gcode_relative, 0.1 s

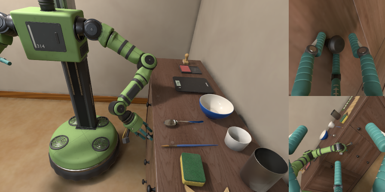R 413 -29 503, 45 89 -8, 85 -45 -28, 102. L 349 501 87, 0 66 -75, 0 -75 -66, 47. Camera 896 448 727, -81 3 -58, -1 100 6

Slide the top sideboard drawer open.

T2 G91 G1 X0.0 Y0.0 Z0.0 A0.0 B0.0 C0.0 S47.4
